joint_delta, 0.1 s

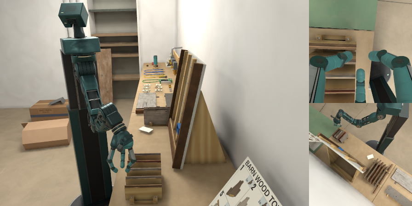R joints 0 40 90 17 -91 145, 636 11 1012, 13 -13 -98, -79 -61 -3, 36, tips 0 -26 152, 23 13 153, -23 13 153. Torso joints 698. Base. Camera 1434 -212 1589, -85 41 -34, 44 90 -2

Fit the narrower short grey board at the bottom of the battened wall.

R479555371521526555499t500500500i500500500m500500500 B500500500
